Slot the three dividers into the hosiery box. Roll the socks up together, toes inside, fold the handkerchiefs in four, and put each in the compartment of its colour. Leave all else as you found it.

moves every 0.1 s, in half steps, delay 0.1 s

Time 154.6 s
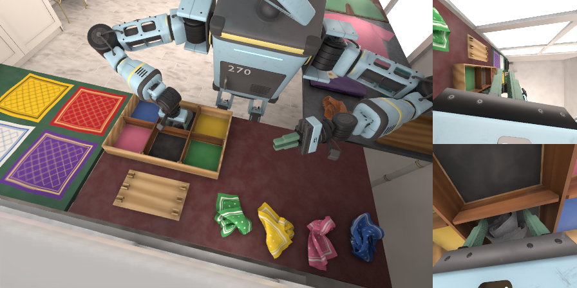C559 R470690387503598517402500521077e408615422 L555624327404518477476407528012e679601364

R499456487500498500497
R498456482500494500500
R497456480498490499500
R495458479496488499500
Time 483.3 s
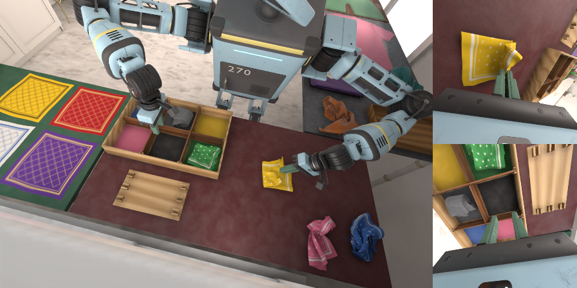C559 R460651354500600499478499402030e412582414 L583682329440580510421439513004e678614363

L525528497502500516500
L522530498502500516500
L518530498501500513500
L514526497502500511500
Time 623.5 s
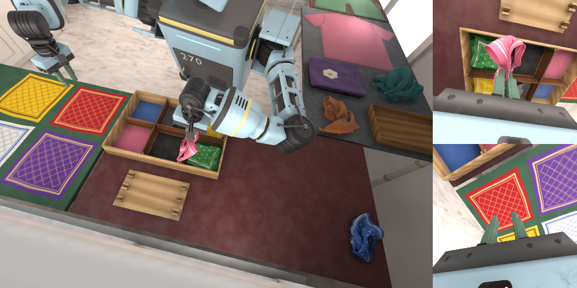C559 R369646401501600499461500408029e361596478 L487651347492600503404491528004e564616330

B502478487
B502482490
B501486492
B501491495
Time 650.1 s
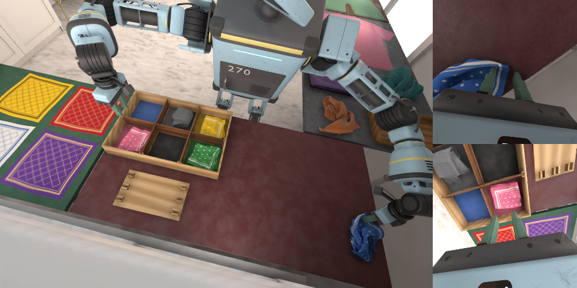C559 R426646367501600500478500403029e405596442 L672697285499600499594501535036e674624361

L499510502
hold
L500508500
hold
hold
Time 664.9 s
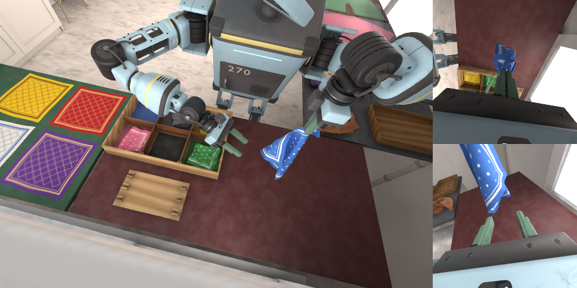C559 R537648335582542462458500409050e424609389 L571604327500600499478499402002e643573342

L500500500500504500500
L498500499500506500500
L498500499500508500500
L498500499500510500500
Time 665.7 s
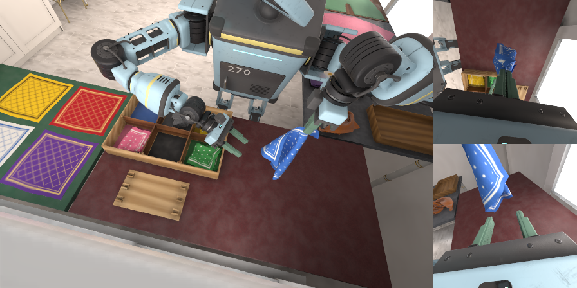C559 R537648335582542462458500409050e424609389 L571604326500600500466499406002e643574341

L495500496500528500500e500484506
L494500498500530500500
L494502498500532500500
L495504496500534500500
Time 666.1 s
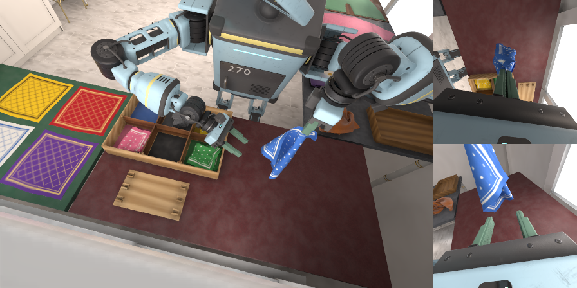C559 R537647335582542462458500409050e424608389 L570604326500600500448500415002e642571342

L493500495499536502500
L493500497500536500500
L493502497498536499500e493500497
L493502497498534499500e496500499
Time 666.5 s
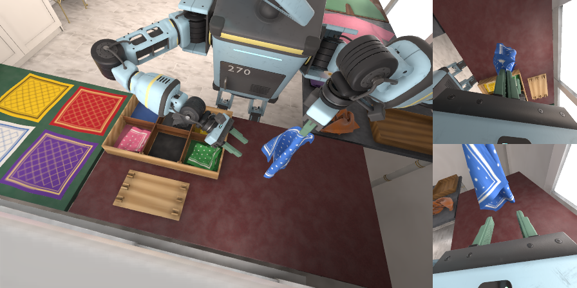C559 R537648335582542462458500409050e424608389 L569605325499600500427500432002e640574340

L494500498500534500500e497494501
L495500496500534500500e499490504
L495500496499536502500
L494504498500536500500
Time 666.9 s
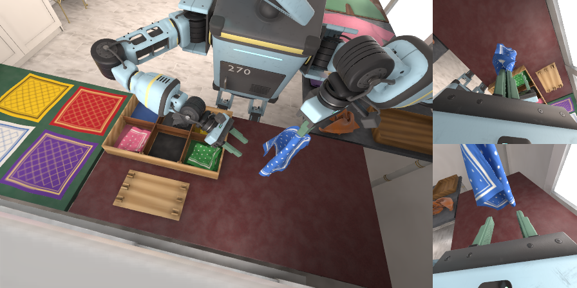C559 R537647335582542462458500409050e424608389 L567605324499600500412499453002e639572340

L493500497500534500500e493500497
L493502497500534500500
L494502498500536500500
L495502496500536500500
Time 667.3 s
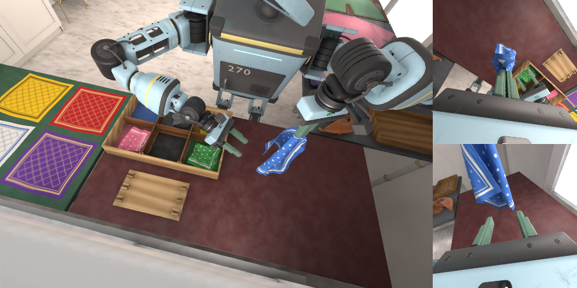C559 R537648335582542462458500409050e424608389 L566605324499600500402499478002e638573340

L493500495500534500500
L493502497498534499500e495490502
L494502498498534499500e500484506
L494500498500536500500
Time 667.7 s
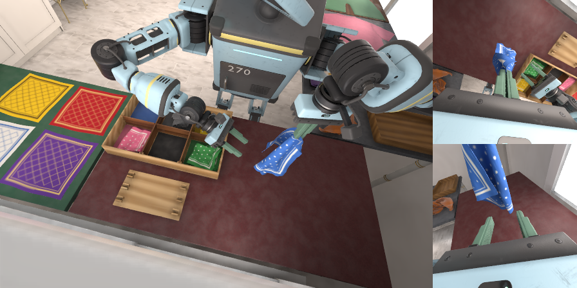C559 R537648335582542462458500409050e424609389 L564606323500600500400500505002e636573339

L495500496500536500500
L493502495500534500500e493502497
L493502495500534500500
L494502498500534500500
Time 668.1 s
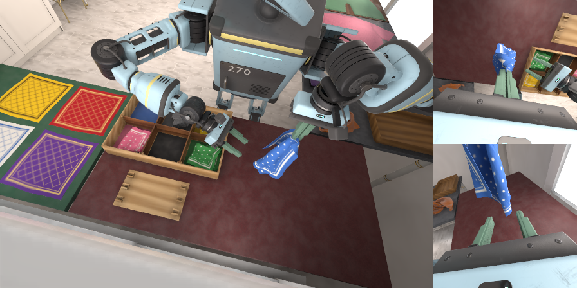C559 R537648335582542462458500409050e424609389 L563606322500600500405500531002e635573338

L494500498499536502500
L493502495499536502500e494496500
L493502495500534500500e495480507
L494500498500532500500
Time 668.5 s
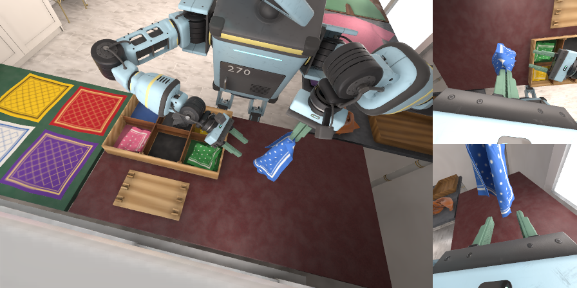C559 R537648335582542462458500409050e424609389 L562606321499600501418499558002e634573338

L496498499500528500500
L496502499500524500500
L496502499500520500500
L496502499500518500500
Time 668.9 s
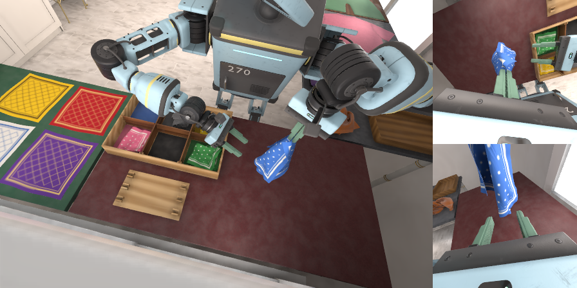C559 R537648335582542462458500409050e424609389 L561606321499600501430499572002e633573338

L496500499500516500500
L498500499500512500500
L501500498500508500500
L501500498500506500500
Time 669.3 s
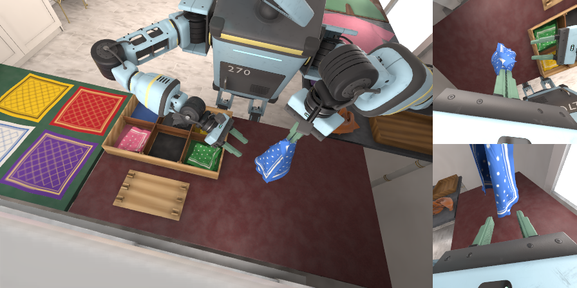C559 R537648335582542462458500409050e424609389 L560606321500600501439499579002e632574337

L498500499500504500500
hold
L500500500500502500500
hold
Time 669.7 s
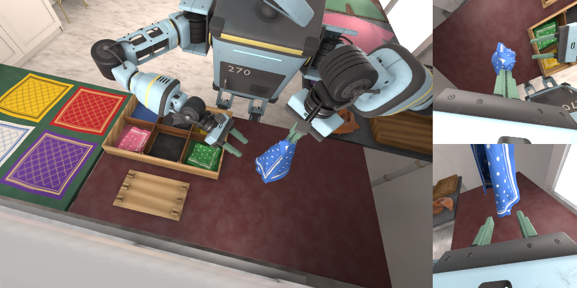C559 R537648335582542462458500409050e424609389 L560606320500600501442499581002e632574337

hold
hold
hold
hold
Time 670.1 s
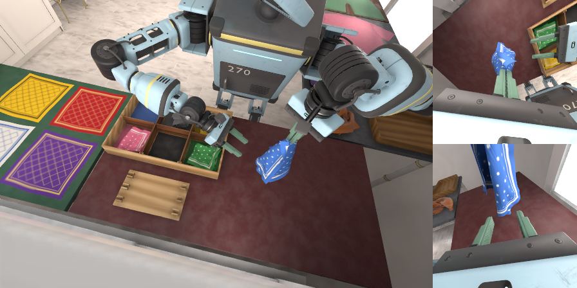C559 R537648335582542462458500409050e424609389 L560606320500600501442499582002e632574337

hold
hold
hold
hold
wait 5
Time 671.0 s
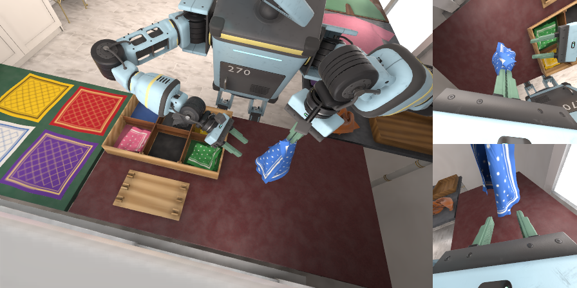C559 R537648335582542462458500409050e424609389 L560606320500600501442499582002e632574337

hold
hold
hold
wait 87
R508496501500500500497
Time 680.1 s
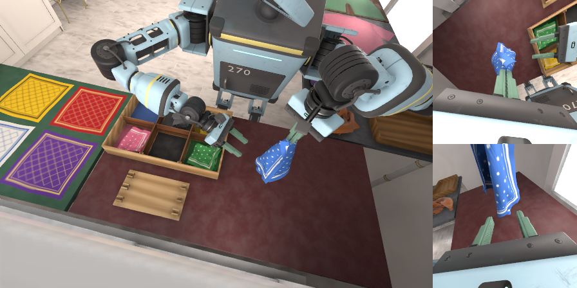C559 R537648335582542462458500409050e424609389 L560606320500600501442499582002e632574337

R516492502500498500500
R526488504500496500500
R532486506500496500500
R536484505500496500500
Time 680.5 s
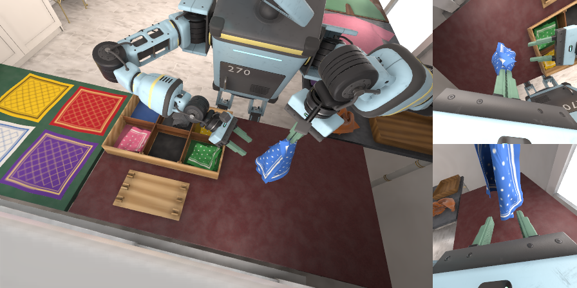C559 R541646336583542464460500408050e425609387 L560606320500600501442499582002e632574337

R536484505500496500485
R536484505500496500500
R536486505500496500500
R538492502501496498500
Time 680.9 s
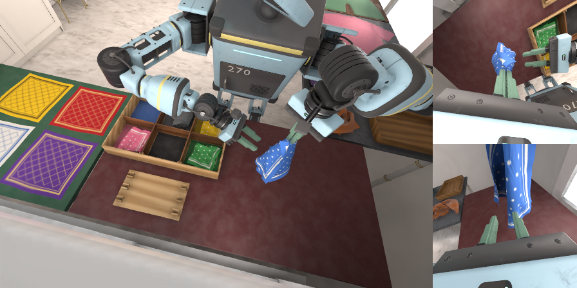C559 R549642337584543466463500407032e430610382 L560606320500600501442499582002e632574337

R537500497
R528506494500498500500e524506481
R519506495e518502487
R510504497e509502493
